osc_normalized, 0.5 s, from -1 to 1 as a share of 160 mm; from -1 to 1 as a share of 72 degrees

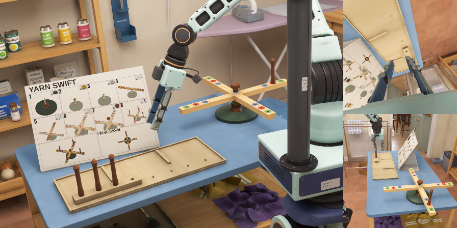R 378 388 1013, -1 43 -90, -100 -3 0, 42. Camera -1073 648 1677, 89 -19 -40, -25 -96 -9

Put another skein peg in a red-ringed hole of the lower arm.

[-0.224, 0.637, -0.244, 0.000, -0.005, 0.176, 0.39]
